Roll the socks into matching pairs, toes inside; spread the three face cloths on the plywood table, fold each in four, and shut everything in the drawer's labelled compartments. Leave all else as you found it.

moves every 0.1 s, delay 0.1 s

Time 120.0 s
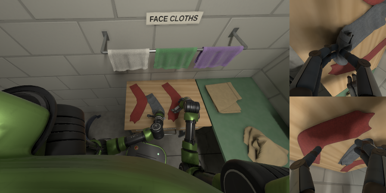C560 R565693336474594521438500422084t500449646i512550647m488550647e555657226 L529700319511592539521460589002t500512645i512493647m488493648e436656254 E514560

L500490508481493504500
L499491508481493503500
L499491508481492502500
L499491509481492501500
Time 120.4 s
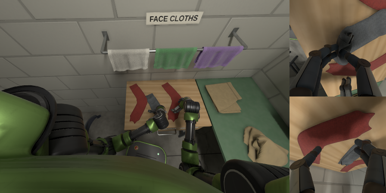C560 R565693335474594521438500422084t500449646i512550647m488550647e555657226 L529697321504598518515481597001t500512645i512493648m488493648e445657257 E514560

L498491509481492501500
L498491510481492501500
L498491511481491501500
L498492512481491501500
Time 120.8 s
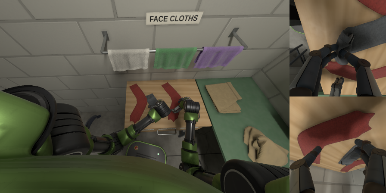C560 R565693335474594521438500422084t500449646i512550647m488550647e555657226 L528694324502600496506503600001t500511645i512493648m488493648e454657262 E514560

L498493512481491501500
L497495512481492501500
L497496512482491500500
L497498512482491498500
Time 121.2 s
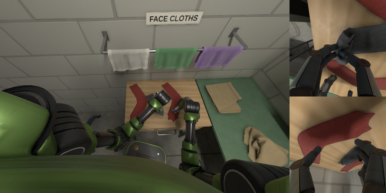C560 R565693335474594521438500422084t500449646i512550647m488550647e555657226 L528693328502597475496526597001t500511645i512493648m488493648e463655269 E514560

L497500513482490497500
L496502514482490496500
L496503514482490496500
L496504515483490496500
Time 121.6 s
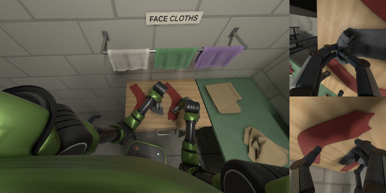C560 R565693335474594521438500422084t500449646i512550647m488550647e555657226 L527693332509589455486545588000t500510645i512493648m488493648e467653278 E514560

L496505515483490496500
L496505516483490496500
L496506516483490496500
L496506516484490496500
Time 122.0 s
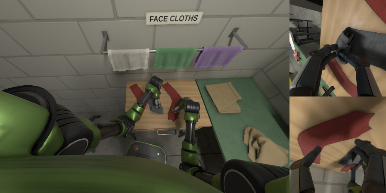C560 R565693335474594521438500422084t500449646i512550647m488550647e555657226 L526694337519578440479563575000t500510644i512493648m488493648e469650286 E514560

L495509516485490495500
L495510516487491495500
L496512516488491495500
L496512515490492495500
